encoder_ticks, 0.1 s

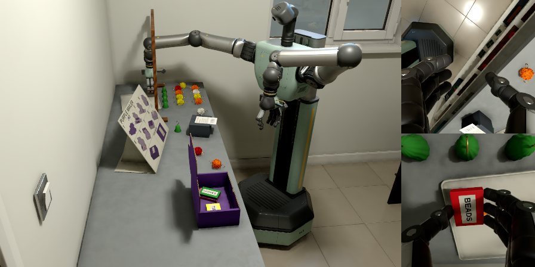R joints 108 63 -131 39 -81 25 1, 466 -722 63, 0 1 -100, 44 90 1, 40, tips 0 -29 145, 23 29 147, 0 29 147, -23 29 147. L joints 141 47 -123 129 -75 29 -14, 412 238 197, 0 1 -100, 100 0 0, 49, tips 0 34 145, 23 -33 146, 0 -32 146, -23 -32 146. Torso joints 647. Base. Camera 1562 1238 981, -53 -69 -49, -80 60 1
3280,2765,553,2493,1132,2331,2059,40,0,-29,145,23,29,147,0,29,147,-23,29,147,3651,2587,643,3517,1193,2380,1885,49,0,34,145,23,-33,146,0,-32,146,-23,-32,146,647,0,0,2048

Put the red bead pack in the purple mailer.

3285,2769,555,2499,1130,2326,2060,25,0,-16,142,23,22,146,0,22,146,-23,22,145,3651,2587,643,3517,1193,2380,1885,49,0,35,145,23,-33,146,0,-31,147,-23,-32,146,647,0,0,2048
